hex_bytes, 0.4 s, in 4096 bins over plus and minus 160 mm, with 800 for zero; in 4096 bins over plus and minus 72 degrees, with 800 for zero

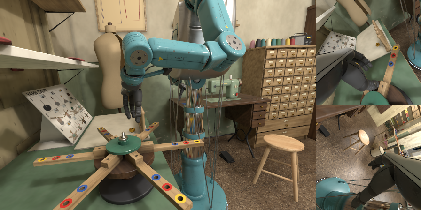R 215 250 1152, -3 96 -28, 100 4 3, 96, tips 15 -12 123, 21 106 124, 4 106 125. L -87 150 472, 1 100 -1, 51 -2 -86, 40, tips 15 -19 125, 23 -74 126, 6 -74 125. Base. Camera 329, -1 24 97, 100 5 0

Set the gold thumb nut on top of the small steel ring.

8008008008008008000008008008008008008008008008008FB3D09B58027FF8AB94E800800800800800800800800800800800800
